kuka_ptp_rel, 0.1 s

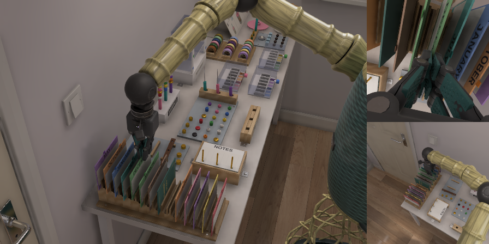R joints 115 9 65 86 -62 -73 -17, 754 152 184, 0 0 -100, 100 -9 0, 2. Torso joints 561. Base. Camera 425 1062 1091, 17 -75 -64, -97 -23 1

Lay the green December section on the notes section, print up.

PTP_REL {A1 1.03, A2 0.08, A3 0.75, A4 -0.50, A5 0.89, A6 -1.34, A7 -0.37}
GRIP(0.0)
